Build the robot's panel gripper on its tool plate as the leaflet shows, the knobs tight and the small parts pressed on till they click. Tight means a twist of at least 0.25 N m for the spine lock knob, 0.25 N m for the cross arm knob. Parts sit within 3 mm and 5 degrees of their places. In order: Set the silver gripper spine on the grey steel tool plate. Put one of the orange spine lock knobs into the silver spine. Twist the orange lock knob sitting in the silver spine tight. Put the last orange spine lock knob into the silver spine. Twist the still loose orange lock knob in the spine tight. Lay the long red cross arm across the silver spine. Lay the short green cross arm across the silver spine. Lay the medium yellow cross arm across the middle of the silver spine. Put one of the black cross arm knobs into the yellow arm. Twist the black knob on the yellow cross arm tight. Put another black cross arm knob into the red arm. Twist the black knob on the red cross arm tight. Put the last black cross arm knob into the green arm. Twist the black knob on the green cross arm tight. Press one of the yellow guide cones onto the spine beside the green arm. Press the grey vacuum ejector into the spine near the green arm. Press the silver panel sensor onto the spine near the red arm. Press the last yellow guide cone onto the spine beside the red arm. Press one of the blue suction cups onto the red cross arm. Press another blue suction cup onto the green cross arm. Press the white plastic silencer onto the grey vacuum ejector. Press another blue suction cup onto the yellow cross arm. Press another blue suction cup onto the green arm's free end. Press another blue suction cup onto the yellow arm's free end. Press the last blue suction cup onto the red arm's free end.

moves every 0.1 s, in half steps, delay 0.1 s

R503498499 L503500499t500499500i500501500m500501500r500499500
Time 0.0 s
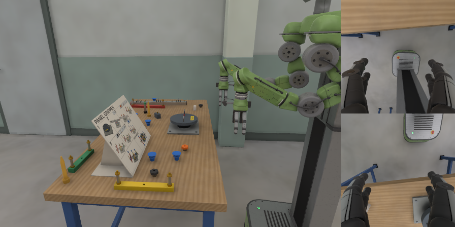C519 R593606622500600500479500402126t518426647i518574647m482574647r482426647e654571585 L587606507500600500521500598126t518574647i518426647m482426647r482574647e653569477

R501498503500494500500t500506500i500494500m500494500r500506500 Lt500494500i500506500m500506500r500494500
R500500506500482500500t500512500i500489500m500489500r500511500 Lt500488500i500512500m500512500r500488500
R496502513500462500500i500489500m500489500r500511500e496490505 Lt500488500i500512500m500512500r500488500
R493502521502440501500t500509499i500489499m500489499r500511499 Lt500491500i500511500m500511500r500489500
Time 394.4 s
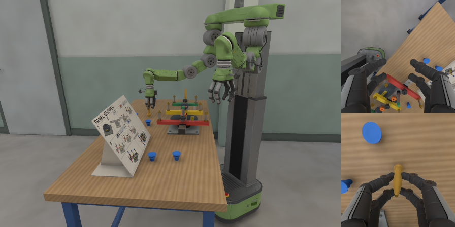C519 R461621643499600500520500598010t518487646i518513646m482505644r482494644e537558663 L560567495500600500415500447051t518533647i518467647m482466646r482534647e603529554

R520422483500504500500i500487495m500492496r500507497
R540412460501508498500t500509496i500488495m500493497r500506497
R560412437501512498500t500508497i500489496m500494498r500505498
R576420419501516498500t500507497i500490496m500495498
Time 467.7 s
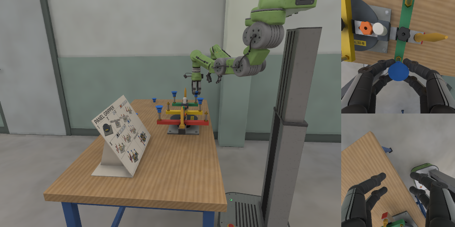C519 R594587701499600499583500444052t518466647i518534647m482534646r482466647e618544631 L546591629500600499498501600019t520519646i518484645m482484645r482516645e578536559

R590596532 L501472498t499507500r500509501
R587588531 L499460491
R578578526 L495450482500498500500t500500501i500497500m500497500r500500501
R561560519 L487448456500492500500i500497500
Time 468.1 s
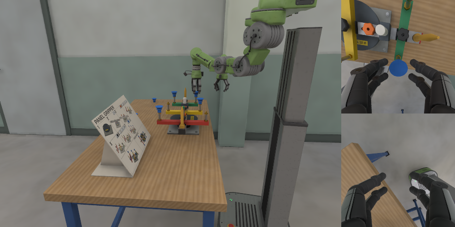C519 R614609709500600499583500444052t518466647i518534647m482534646r482466647e625554634 L545585628500600500498500600046t518532646i518470647m482469646r482532646e577533558

R541540511 L474450423500486500500t500501500r500501500
R522520505 L463460392498482499500
L455472375498478499500
L453482368498478499500
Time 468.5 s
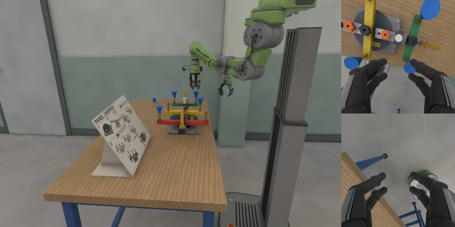C519 R621617712500600499583500444052t518466647i518534647m482534646r482466647e627556635 L541576615500600501489499599050t518533647i518467647m482467646r482533647e577534549

L453486368498476499500
L453490370496476499500
L453494370496476499500
L451498367496478499500
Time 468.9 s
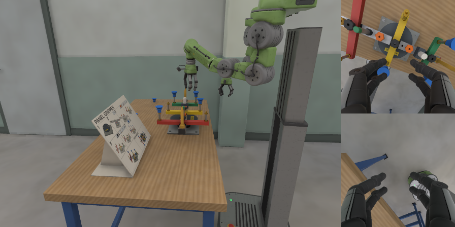C519 R621617712500600500583500444052t518466647i518534647m482534646r482466647e627556635 L531573589500600502473498596050t518533647i518467647m482467646r482533647e577535532

L451500367496478499500
R501498496 L451502367496478499500e500510446
Re500496500 L451506367498476499500e498518451
R501498496500498500500 L454510366498476499500e498518453
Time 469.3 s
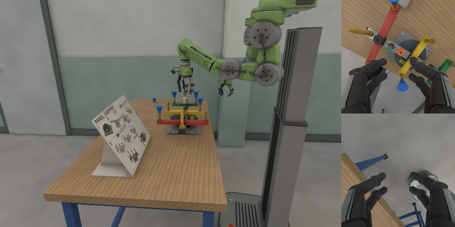C519 R621617712500600500583500444052t518466647i518534647m482534646r482466647e627556635 L521573563500600501458499591050t518533647i518467647m482467646r482533647e578536519

L458512365498476499500
L467516364498474499500
L473510364498470499500
R503498499 L478506361497468501500
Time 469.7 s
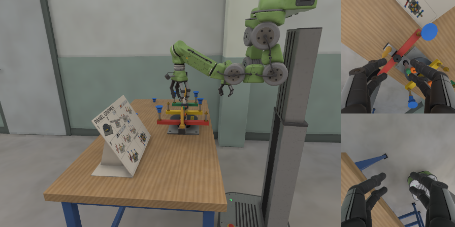C519 R621617711500600500584500445052t518466647i518534647m482534646r482466647e627555635 L512575536500600501443499582050t518533647i518467647m482467646r482533647e579539509

L480504362496468501500
L481502360498468499500
L481498360498466499500
L485494359498464499500
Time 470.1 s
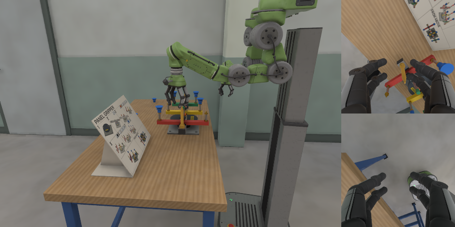C519 R621617712500600500584500445052t518466647i518534647m482534646r482466647e627555635 L507576509500600501426499567050t518533647i518467647m482467646r482533647e579540501

L490492358498464499500
L494488360497466501500
L497482361497466501500
L501476362498466499500
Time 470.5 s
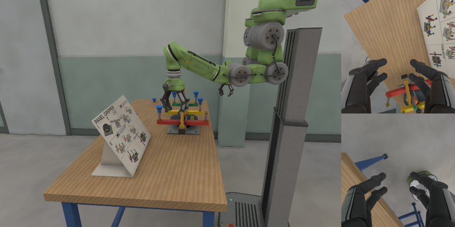C519 R621617712500600500584500445052t518466647i518534647m482534646r482466647e627555635 L504574481500600501412500547050t518533647i518467647m482467646r482533647e576538493

L508472362498466499500
L512470369497468501500
L514470383497470501500
L514474410498476499500
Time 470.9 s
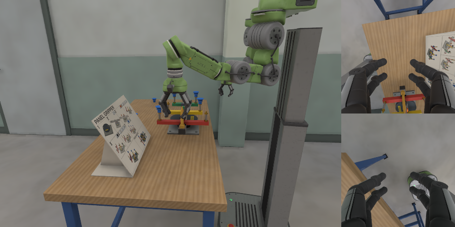C519 R621617711500600500584500445052t518466647i518534647m482534646r482466647e627555635 L505568451500600501403500523050t518533647i518467647m482467646r482533647e570531481

L511482438498484499500
L508490467498492499500
hold
hold
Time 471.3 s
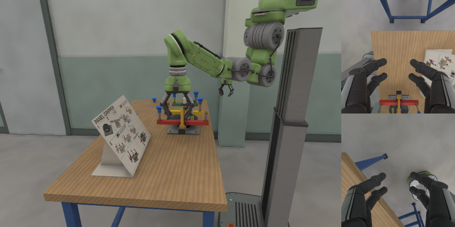C519 R621617711500600500584500445052t518466647i518534647m482534646r482466647e627555635 L507565440501600501401500513050t518533647i518467647m482467646r482533647e569529477

hold
hold
hold
hold
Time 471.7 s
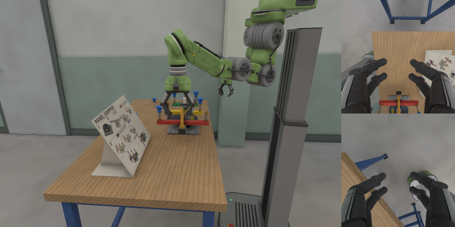C519 R621617711500600500584500445052t518466647i518534647m482534646r482466647e627555635 L507565440501600500401501513050t518533647i518467647m482467646r482533647e569529477

L502500501
hold
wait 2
B500498502
B501493508
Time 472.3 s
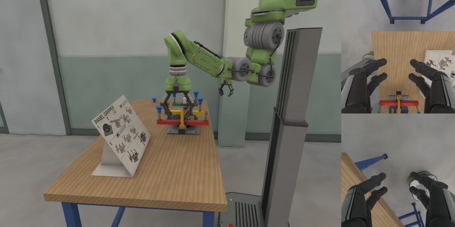C519 R621617711500600500584500445052t518466647i518534647m482534646r482466647e627555635 L507565440501600500401501513050t518533647i518467647m482467646r482533647e569529477

B502485517
B503477526
B504469534
B506462542
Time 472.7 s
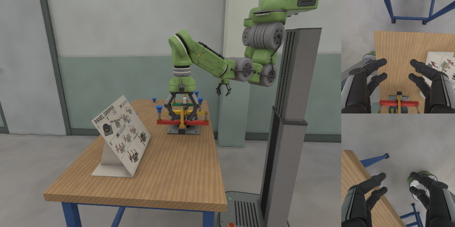C519 R615616715500600500586500449052t518466647i518534647m482534646r482466647e624555640 L512566439501600501400501509050t518533647i518467647m482467646r482533647e572529479

B507455549
B508450556
B509446561
B510442566
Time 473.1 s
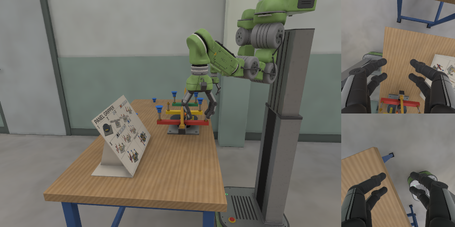C519 R593617729500600500592500461052t518466647i518534647m482534646r482466647e612555655 L529565442501600501400501495050t518533647i518467647m482467646r482533647e583529489

B511438570
B511436573
B512434575
B512433575
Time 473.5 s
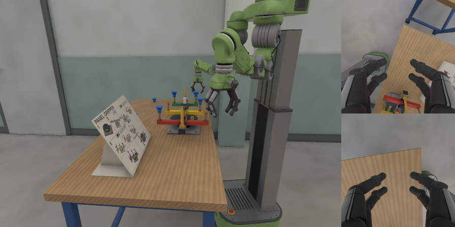C519 R558617742500600500598500480052t518466647i518534647m482534646r482466647e592555673 L552565447500600501403501476050t518533647i518467647m482467646r482533647e595529505

L500500500 B512433575
B511435573
B511437571
B511441567
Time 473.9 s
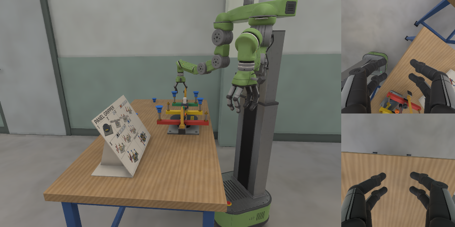C519 R518617749500600500600500501052t518466647i518534647m482534646r482466647e566555688 L575565460500600501411500455050t518533647i518467647m482467646r482533647e605529524

B510444563
B508449557
B507454551
B506461545
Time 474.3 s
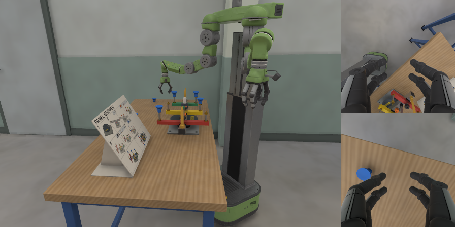C519 R484617747500600500598500519052t518466647i518534647m482534646r482466647e542555696 L592565473500600501420501440050t518533647i518467647m482467646r482533647e610529542

B505467537
B503474529
B502482520
B501490512
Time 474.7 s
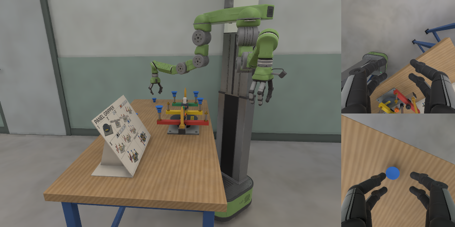C519 R463617743500600500595500530052t518466647i518534647m482534646r482466647e527555699 L601565483500600501427501431050t518533647i518467647m482467646r482533647e612529554

hold
hold
hold
hold
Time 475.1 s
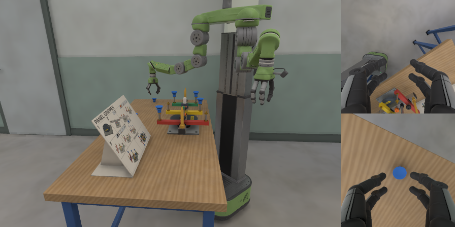C519 R460617742500600500595500532052t518466647i518534647m482534646r482466647e524555699 L603565485500600501429501430050t518533647i518467647m482467646r482533647e612529556

hold
hold
R501516504
R505534506
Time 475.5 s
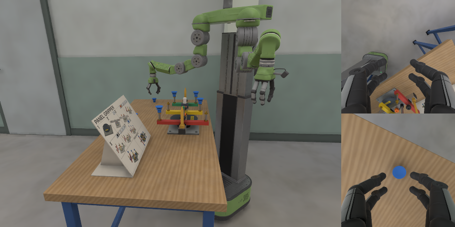C519 R460617742500600500595500532052t518466647i518534647m482534646r482466647e524556700 L603565485500600501429501430050t518533647i518467647m482467646r482533647e612529556

R508556507500502500500
R508568507
R505558506
R501540503
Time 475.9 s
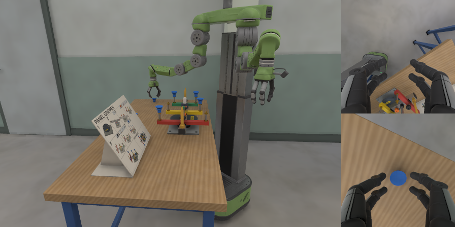C519 R461627743501600500595500531052t518466647i518534647m482534646r482466647e524558700 L603565484500600501429501430050t518533647i518467647m482467646r482533647e612529556

R500518500
hold
R502498501
R504498501
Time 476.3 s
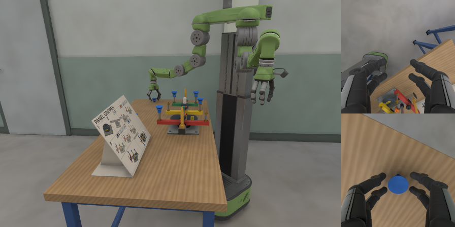C519 R461633743500600500595500531052t518466647i518534647m482534646r482466647e523560700 L603565485500600501429501430050t518533647i518467647m482467646r482533647e612529556

Rt500503500i500497500m500498501r500503500
R501502503t500504499i500495499m500496500r500505499
Rt500509498i500488498m500488498r500513498
Rt500504500i500496500m500496500r500504500
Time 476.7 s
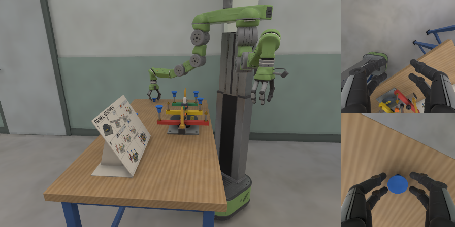C519 R461633744500600500595500531046t518469647i518531646m482532647r482469646e523560701 L603565484500600501429501430050t518533647i518467647m482467646r482533647e612529556

R502500501499502502500t500508501i500493501m500493501r500506501
Rt500510501i500491501m500491501r500508501
Rt500512500i500489500m500488500r500511500
Rt500504499i500494499m500494499r500506499
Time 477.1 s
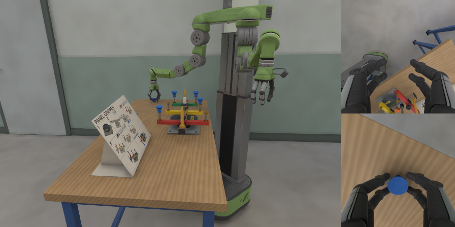C519 R461633744500600500595500530030t518478647i518524647m482524647r482476647e524560700 L603565485500600501429501430050t518533647i518467647m482467646r482533647e612529556

Rt500514495i500481493m500480493r500519493
Rt500502500i500497500m500496500r500503500
Rt500506498i500492497m500492497r500508497
Rt500512495i500484493m500482492r500517493
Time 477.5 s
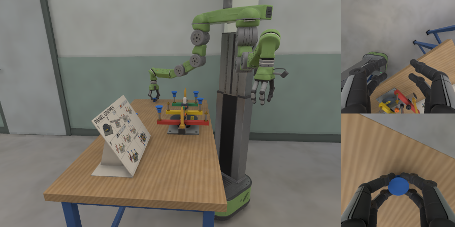C519 R461633744500600500595501530009t518487645i518512644m482514645r482487645e524560700 L603565485500600501429501430050t518533647i518467647m482467646r482533647e612529556

Rt500517492i500478489m500475487r500523488
Rt500514493i500482491m500479490r500520490
Rt500513494i500484493m500481491r500516493
Rt499511495i500487495m500483492r500511496
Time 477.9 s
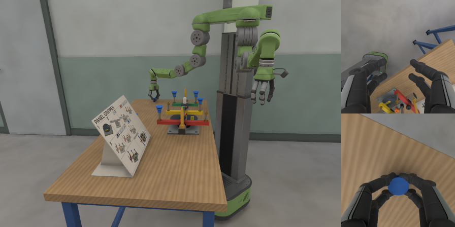C519 R461633744500600500595501530004t519489645i518509643m482512645r482492643e524560700 L603565485500600501429501430050t518533647i518467647m482467646r482533647e612529556

Rt499510496i500488496m500484493r500510497
Rt499509496i500489496m500485493
R502490501i500490496m500486494r500509497
R502476501503500499500t499508497i500490497m500487495r500508498
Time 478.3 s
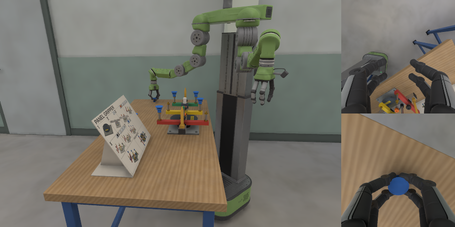C519 R461633744500600500595501530005t519489645i518510643m482512645r482491643e524560700 L603565485500600501429501430050t518533647i518467647m482467646r482533647e612529556

R502458494503498499500i500491497m500488495r500507498
R503442484t499507497i500492497
R504430459500494500500i501493498m501489496r501506499
R507428425498490499500t499506498i501494498m501490496r501505499
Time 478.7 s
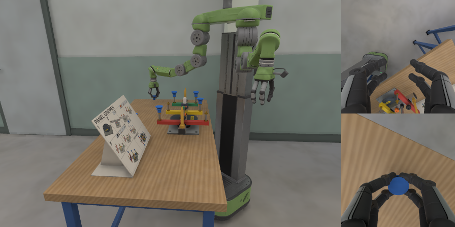C519 R461626742500600501595500531005t519489645i518510644m482512645r482491644e525559699 L603565485500600501429501430050t518533647i518467647m482467646r482533647e612529556

R510430394498486499500t499505498i501495499m501491497r501504499
R511438378498484499500i501495499m501492497r501504499
R511446371499482497500t499504498i501496499m501493497r501504499
R512452369499482497500i501497500m501494498r501503500
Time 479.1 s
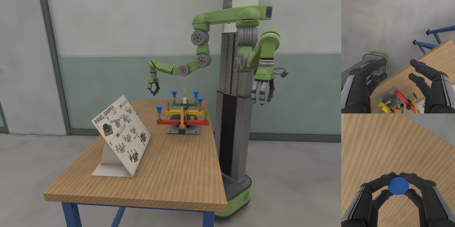C519 R462612723499600501592500539005t519489645i518510644m482511645r482490644e532557689 L603565484500600501429501430050t518533647i518467647m482467646r482533647e612529556

R512454369498482499500t498503499i501498500m501495498r501502500
R512458368498482499500i501498500m501495498r501502500
R512460368499482497500i501498501m501495498r501502500
R515462366497484497500i501499501m501495498r501501500
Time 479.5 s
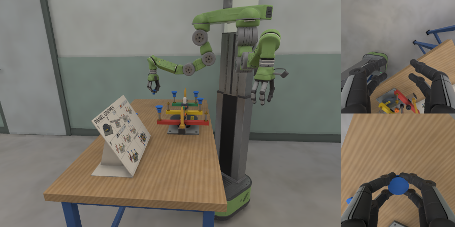C519 R464602696499600502586500550006t519488645i518510644m482511645r482490645e539555681 L603565484500600501429501430050t518533647i518467647m482467646r482533647e612529556

R517462367496484499500t499503499i501500501m501496498r501501500
R518462367498482499500i501501501m501497498r501500500
R522460369498478499500t499502499i501502501m501498499r501499501
R528460370496474499500i501501501m501498499r501499501
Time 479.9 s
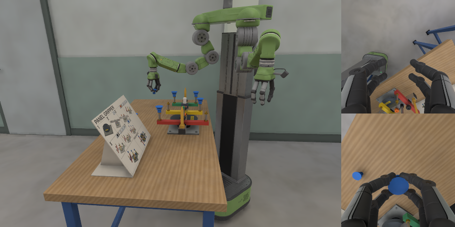C519 R468593665499600502578500562007t519488646i518511645m482512645r482490645e542551674 L603565484500600501429501430050t518533647i518467647m482467646r482533647e612529556

R536460373497474497500i501500500m501498499r501499501
R541462375499474497500i501500500m501497498r501499500
R548462375498474499500i501499500m501496498r501500500
R551464376498474499500t499503499i501499500m501495498r501501500
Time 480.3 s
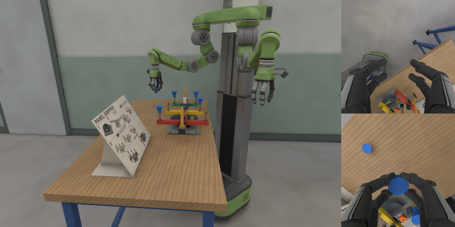C519 R474586642500600501568499574008t519488646i518512645m482513646r482489645e541547670 L603565484500600501429501430050t518533647i518467647m482467646r482533647e612529556

R553468376498474499500t499504498i501497499m501493497r501503499
R554470374498474499500t499505498i501496499m501492497r501504499
R555474377498476499500i501496499m501492497r501504499
R554482381496476499500i501495499m501492497r501505499
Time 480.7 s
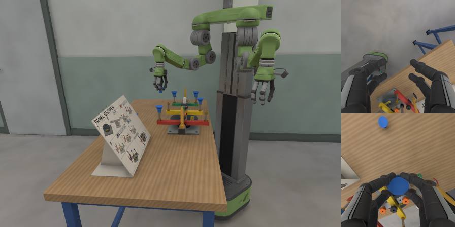C519 R484580617499600502553499585007t518488645i518511645m482512645r482489645e540543662 L603565484500600501429501430050t518533647i518467647m482467646r482533647e612529556

R548494393496480499500i501495499m501492497r502505499
R543506409498482499500i502495499m502492497r502504499
R533522435498486499500i502496499m502493497r502504499
R520538462i502497499m502494498r502503499
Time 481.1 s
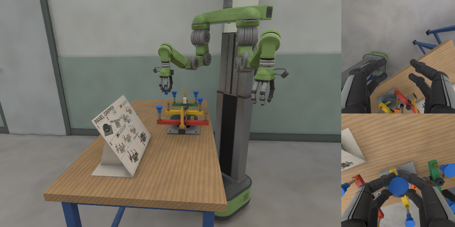C519 R494578594499600501540499592007t518488645i518511645m482512645r482489645e538541651 L603565484500600501429501430050t518533647i518467647m482467646r482533647e612529556

R509540484t499504499i502497499m502494498r502503499e498526493
R503532497498498499500i502497499m502495498r502502499e502514501
R499518502i502497500m502495498r502502500e501506503
Rt499503498i502498499m502496498r502501499
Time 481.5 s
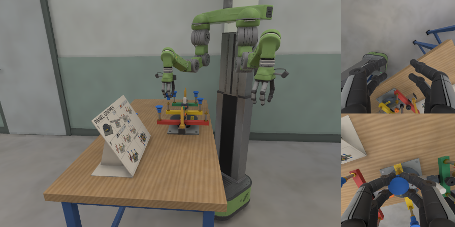C519 R497585588500600501537499593007t518488646i518511645m482512645r482489645e539545649 L603565484500600501429501430050t518533647i518467647m482467646r482533647e612529556

Rt500502499i502499500m502496499r502500500
R501498503i502499500m502497499r502500500
Rt500503499i502498500m502496498r502502500
Rt499505498i502496499m502494497r502504499
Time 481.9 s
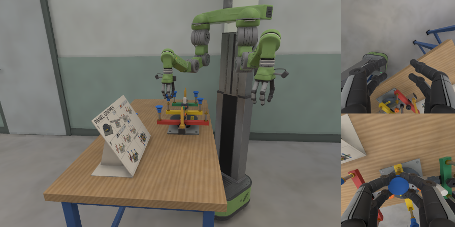C519 R497586588500600501536500593008t519488646i518511645m482512646r482489645e539546649 L603565484500600501429501430050t518533647i518467647m482467646r482533647e612529556

Rt499504498i502496499m502494498r502504499
R498498506i502497499m502495498r502503499
Ri502497499m502495498r502502499
Ri502497499m502495498r502503499
Ri502496499m502494498r502504499
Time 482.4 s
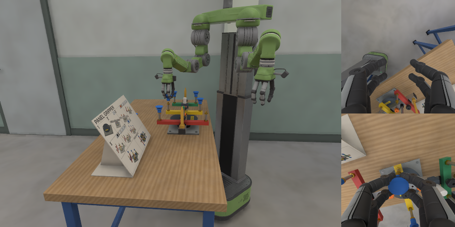C519 R496586589500600500536500593007t519488645i518511645m482512645r482489645e539546649 L603565484500600501429501430050t518533647i518467647m482467646r482533647e612529556

Rt499505498i502495498m502492497r502505499
R501500504t499506498i502494498m502492496r502506498
R500502506i502494498m502491496r502506498
R498506508498500499500i502494498m502491496r502506498
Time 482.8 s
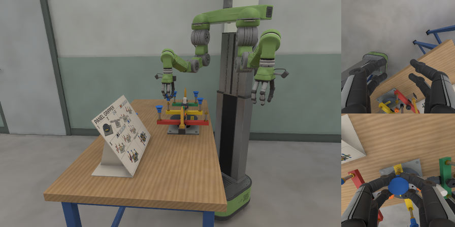C519 R496586589500600501536500593007t518488645i518511645m482512645r482489645e539546649 L603565484500600501429501430050t518533647i518467647m482467646r482533647e612529556

R498510508i502495499m502492497r502505499
R498512506i502495499m502492497r502504499
R501512504t499505498i502496499m502493497r502504499
R501510503i502496499m502493498r502503499
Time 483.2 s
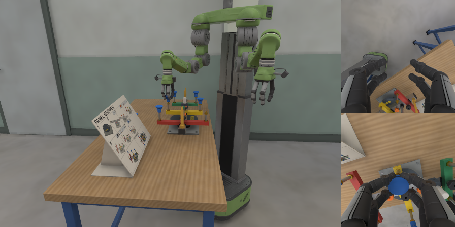C519 R496589590500600500536500593007t518488645i518511645m482512646r482489645e539548650 L603565484500600501429501430050t518533647i518467647m482467646r482533647e612529556

R501510503t499504499i502497499m502494498r502503499
R501510504i502497499m502495498r502502500
R501510504t500503499i502497499m502495498r502502500
R501510504i502498500m502496498r502501500
